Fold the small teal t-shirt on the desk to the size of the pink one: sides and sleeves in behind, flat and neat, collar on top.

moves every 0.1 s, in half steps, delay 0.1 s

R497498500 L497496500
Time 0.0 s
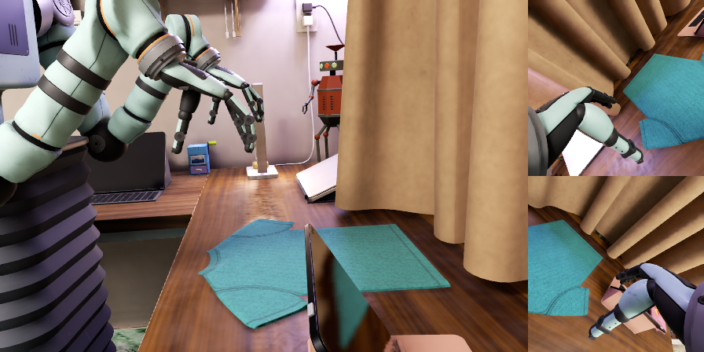C512 R481519400500600500600500492080t513490603i518589604m503590605e404523391 L483517482500600500400500507081t513510603i518411604m503410605e410525492

Re504500487
Re509502470 L499498499
R499496499e510500463 L499498499
Re506500476
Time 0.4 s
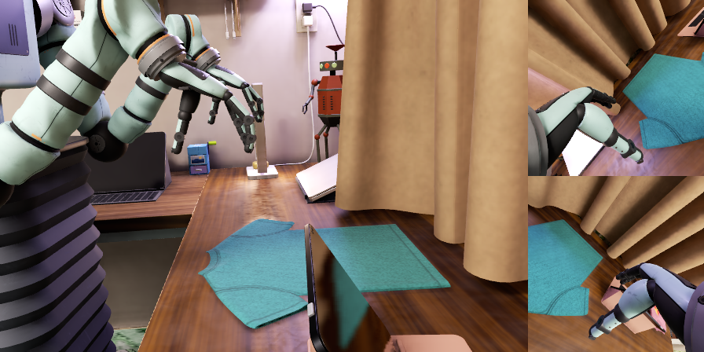C512 R481519400500600500600500492080t513490603i518589604m503590605e405524386 L483517482500600500400500507081t513510603i518411604m503410605e410525492

hold
hold
hold
B501500502
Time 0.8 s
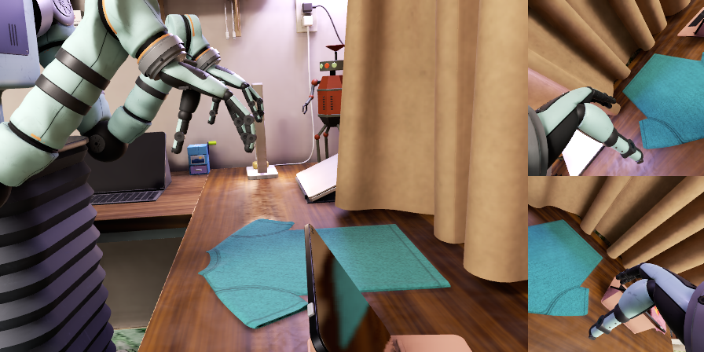C512 R481519400500600500600500492080t513490603i518589604m503590605e405524385 L483517482500600500400500507081t513510603i518411604m503410605e410525492

B505500512
B512501528
B519502543
B524503555
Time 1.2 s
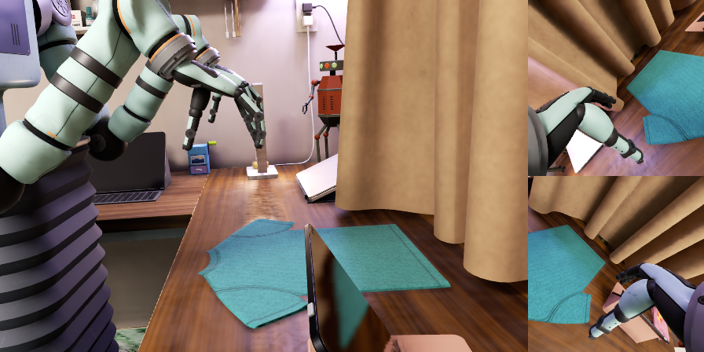C512 R487518408500600500600500500080t513490603i518589604m503590605e414523388 L483516491500600500400500500081t513510603i518411604m503410605e411525495

B527504563
B529504567
B529503566
B526503561
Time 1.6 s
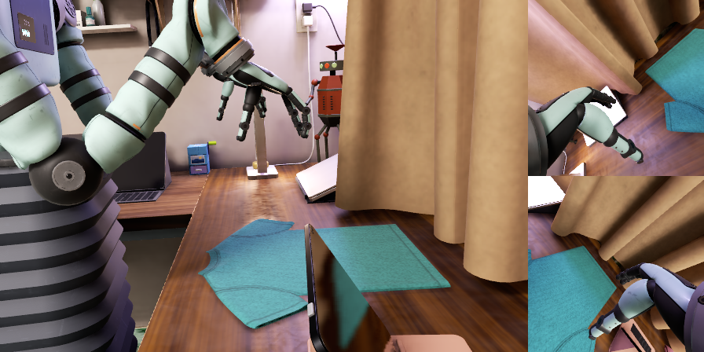C512 R505519434500600500598500520080t513490603i518589604m503590605e436523399 L484517514500600500402500480081t513510603i518411604m503410605e411525503

R494496497 B522503551
B517502539
B510501524
hold
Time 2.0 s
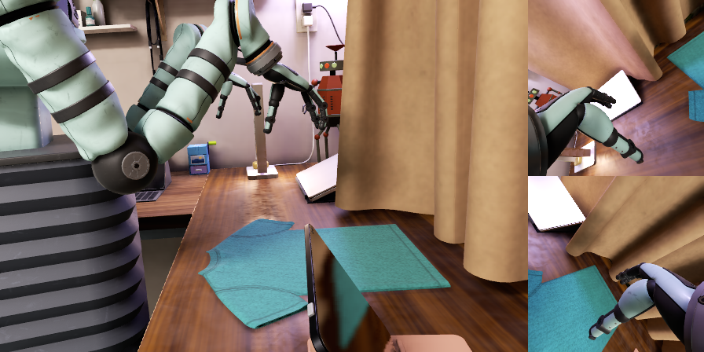C512 R512519451500600500595501532080t513490603i518589604m503590605e448524408 L481517528500600499405500468081t513510603i518411604m503410605e411525508

hold
hold
hold
hold
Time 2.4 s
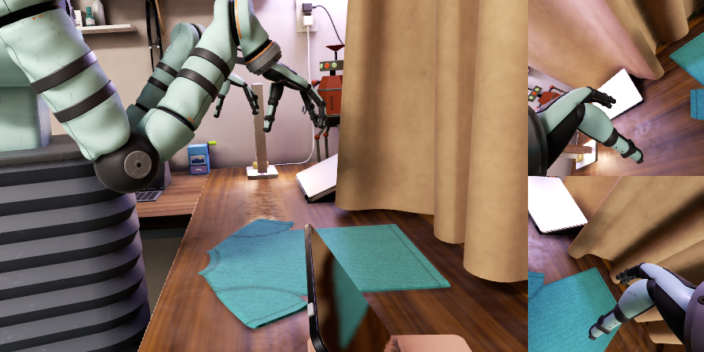C512 R511518451500600500595500532080t513490603i518589604m503590605e448524408 L480516527500600500405500468081t513510603i518411604m503410605e411525508

hold
hold
hold
hold
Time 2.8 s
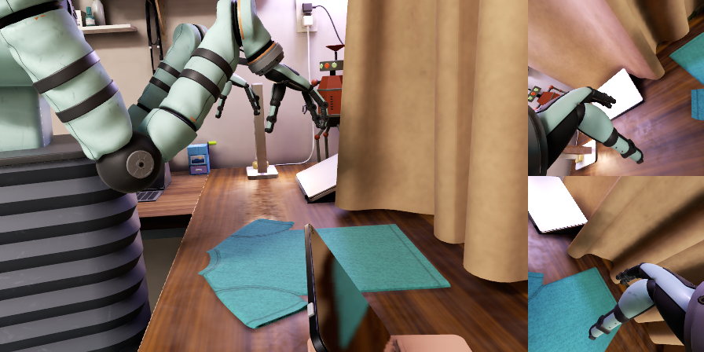C512 R512519451500600500595500532080t513490603i518589604m503590605e448524408 L481517528500600500405500468081t513510603i518411604m503410605e411525508

hold
R506498503500496500500t500501500i500499500m500499500 L501498493500506500500t500499500i500501500m500501500
R513498507500492500500t500502501i500498501m500498500e526494484 L504500490500514500500t500498501i500502501m500502500e495500523
R517498508500490500500t500506502i500496501m500498500e535492475 L504500487500518500500t500494501i500504501m500503500e490500540
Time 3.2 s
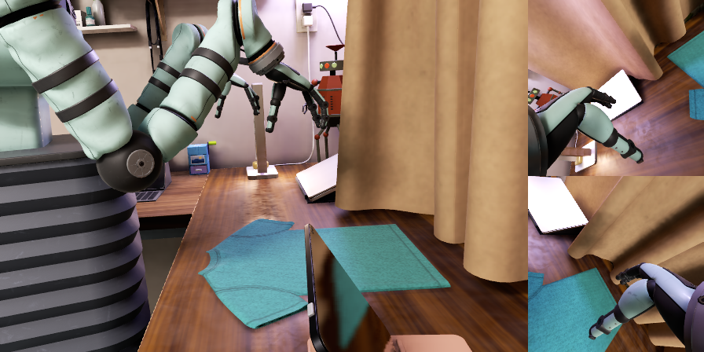C512 R513519452500600500594500535080t513491604i518588605m503589605e451523407 L481517527500600500404500472081t513509604i518412605m503411605e410525510

R519500509500488500500t500502501i500498501m500497500e535490475 L504500484500520500500t500498501i500502501m500503500e489498544
R520500511501488499500e539486471 L505498483500524500500e489494547
R522498512501486499500t500501500i500498500m500498500e547482465 L505498483499526499500t500499500i500502500m500503500e490492551
R524498512500484500500t500503501e550478464 L505500480499526499500t500495501i500502501m500501500e490490551
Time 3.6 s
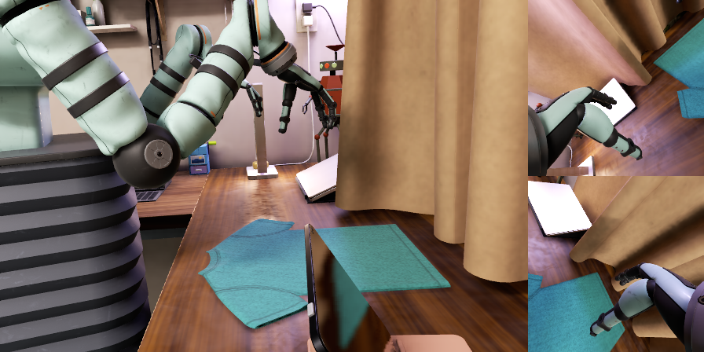C512 R518519454500600500590500544080t513493604i518585606m503586605e459520400 L483517523500600500401500490080t513507604i518415605m503414605e408524521

R526500513500484500500t500511502i500494501m500497500e547476467 L506502479500528500500t500489502i500506501m500503500e493488548
R527500515503484500500t500503500i500498500m500496500e540476478 L506502479500530500500t500498500i500502500m500501500e498490534
R529500513503484500500t500507501i500495501 L506500479499530499500t500493501i500505501m500503500
R529498513501482499500t500496498i500501499 L508500477499530499500t500503499i500498499
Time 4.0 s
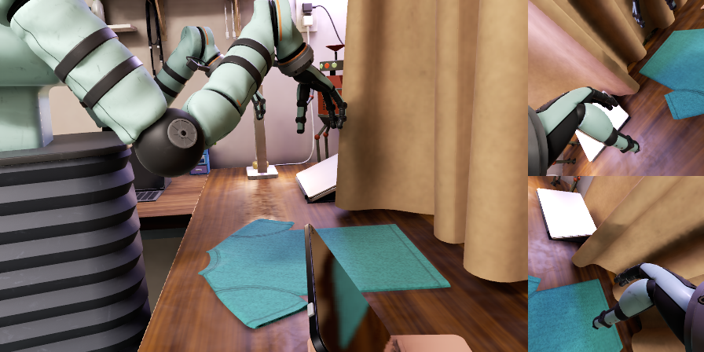C512 R525520458500600500584500555069t513500606i518580606m503583605e468515395 L485518518500600500401500512070t513500605i518419606m503417605e408522528

R529498516500482500500t500500499i500498499m500495500 L509500476500532500500t500499499i500502499m500505500
R532500516500482500500i500498499 L508500474500534500500i500501499m500505500
R532500516501480499500t500504500i500497500m500498500 L508502477499534499500t500498499i500503499m500505500
R530498517501482499500t500516500i500490501m500494500 L509502476499534499500t500498500i500502500m500502500
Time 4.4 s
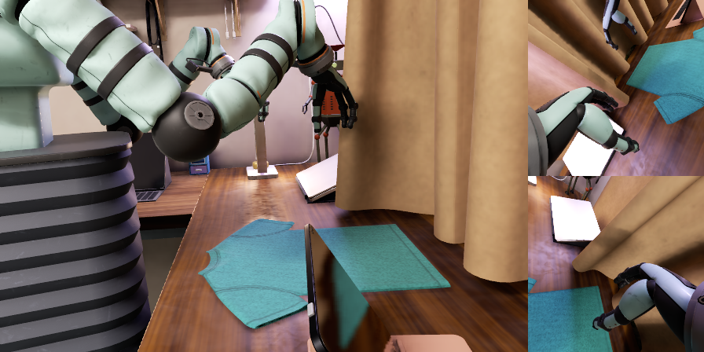C512 R532521462500600500575500567065t513500605i518578605m504578605e474510395 L487519513500600500407500537065t513499605i518421605m504422605e410521530

R530498517501482499500t500504500i500496500m500495500 L508500474500534500500t500488501i500508501m500504500e518492498
R532500516500480500500i500499500m500499500 L508500474500532500500t500497500i500503500m500502500e520492497
R532500516500482500500t500507499i500494499m500495499 L508502474500532500500t500496500i500503500e520492499
R529500516501482499500t500499500i500500499m500499500 L506502476500534500500t500487499i500509500m500505500e521492501
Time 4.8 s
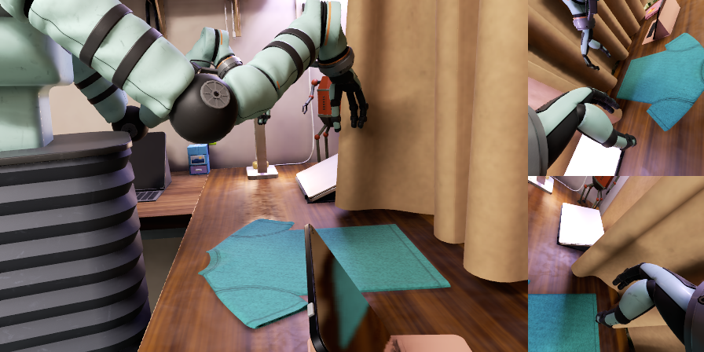C512 R540521466499600499564501577053t513507605i518573605m504574605e479504398 L489520507500600500420500560055t513493605i518426605m504425605e414519530

R529498516501482499500t500508500i500494500m500496500 L508500477500532500500t500498500i500503500e523490499
R529498516501482499500t500499500i500499500 L508500477500532500500i500503500m500505500e521490498
R526498516501482499500t500504499i500496500 L508500477499532499500t500499500i500502500
R525500515500484500500t501512498i500491499m500495499 L506502479499528499500t500501500i500502500m500502500
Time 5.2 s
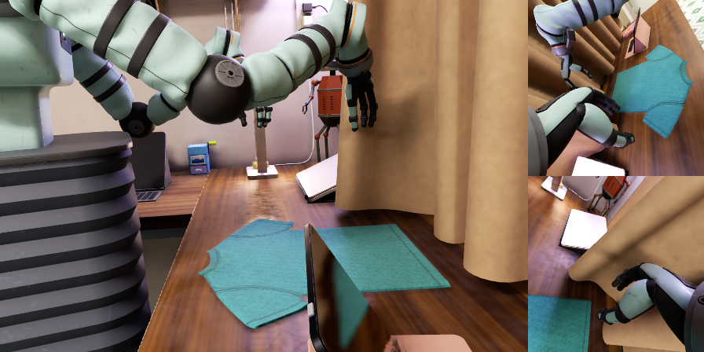C512 R547522469500600500553500585045t513511605i518568605m504571605e484498402 L491521502500600500437500578046t513489605i518431606m504430605e418517530

R526500513500484500500t500501500i500498500m500495500 L506500479500526500500t500497500i500502500
R524498512501486499500t500503500i500497500m500498500 L505500480500526500500t500487498i500508499m500506499
R522498512501486499500t499496501i500502501m500499501 L505500480500526500500t500498500i500503500m500504500
R522498512500488500500m500498500 L504500481500524500500t500495499i500504499
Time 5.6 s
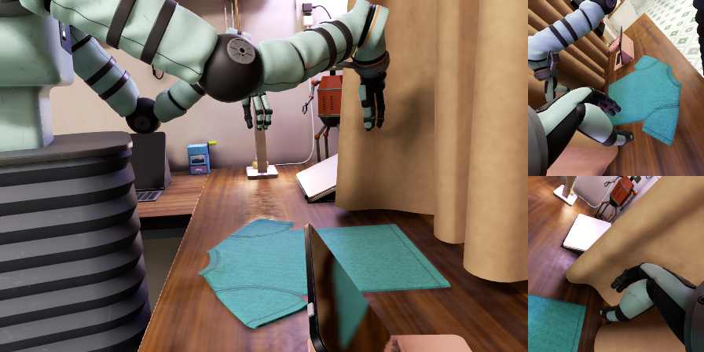C512 R553522472500600500542500591037t513516604i518564605m504567605e488491407 L493522498500600500454500589033t513481604i518437605m504434605e423514530

R519496512500488500500t500499500i500499500 L504500484500520500500t500504500i500499500m500502500e521492489
R516496509501490499500t500503500i500497500m500499500 L504500487500518500500m500502500
R511498505500492497500t500501500i500499500m500498500 L502498489500516500500
R506496503 L500496492500510500500
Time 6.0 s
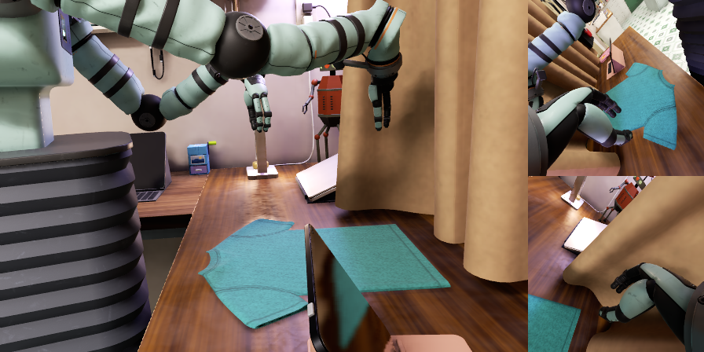C512 R557523475500600500535500594035t513516605i518563605m504565605e490484412 L494523495500600500468500595036t513484604i518437605m504436605e426512528

R499496501500498500500t500499500
hold
hold
R497496497
hold
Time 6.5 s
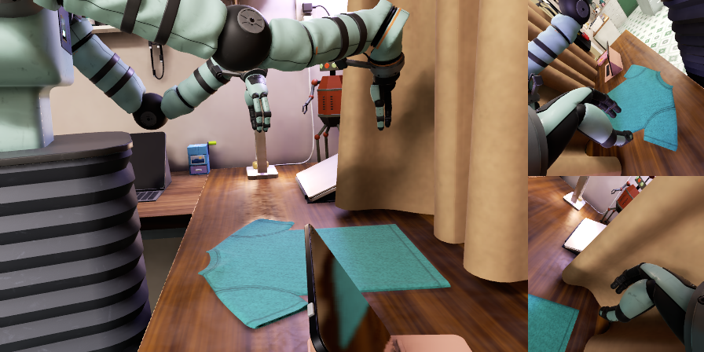C512 R557523475500600500534500594035t513515605i518563606m504564605e490483413 L494522495500600500469500595036t513485604i518437605m504437605e427512528

R496496496
R494494495 L497496497
hold
R496494499 L497496500
hold
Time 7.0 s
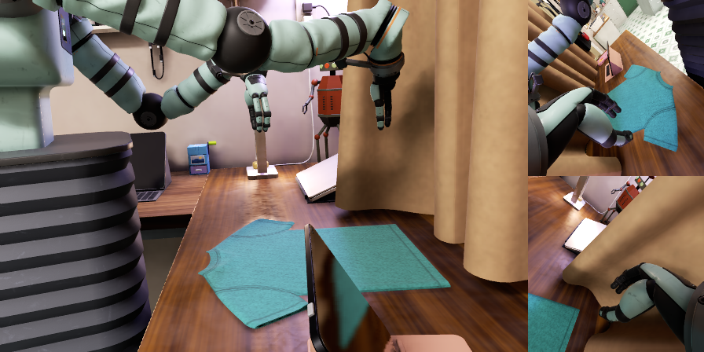C512 R557522474500600500534500594035t513515605i518564606m504564605e490484412 L494522494500600500469500595036t513485604i518437605m504437605e427512528

hold
R496498499 L499498499
R496506499e502506504 L499506499e501498523
R499520499e502520504 L499518499e501500548
